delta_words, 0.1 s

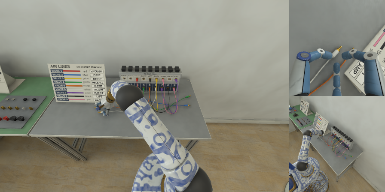R -305 709 500, -55 84 1, -37 -26 89, 27, tips 0 -21 133, 19 11 132, -19 11 133. Base. Head 0 48. Camera 1595, 0 74 67, 100 0 0

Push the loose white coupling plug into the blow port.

R left 6 down 4 away 2 ccw 4 tipright 1t500500500i500500500m500500500 B500500500
